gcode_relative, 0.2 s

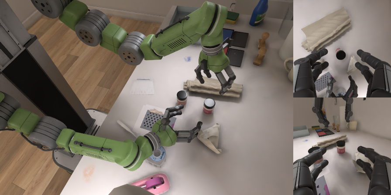R 627 59 77, 49 84 -22, 87 -50 0, 75, tips 18 -46 147, 18 45 147, -18 45 146, -18 -45 146. L 681 193 146, 20 -1 -98, 87 -46 19, 70, tips 18 43 147, 18 -43 147, -18 -43 146, -18 43 147. Camera 703 -299 736, -32 49 -81, 91 39 -12

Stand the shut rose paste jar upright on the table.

M2
